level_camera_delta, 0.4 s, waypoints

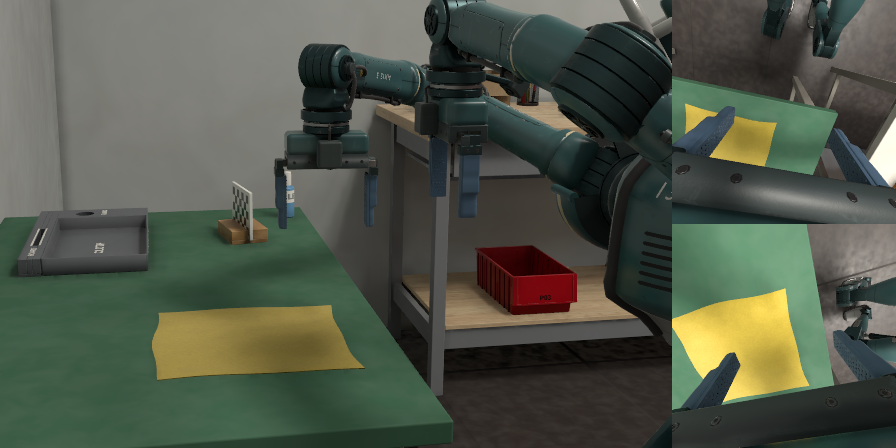R -12 299 1288, 0 100 -1, 99 0 14, 110. L 141 232 1121, 0 100 0, 18 0 -98, 110. Base. Camera 1285, 0 23 97, 100 -1 0

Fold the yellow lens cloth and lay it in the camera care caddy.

R500500500 L500500500 B540435504
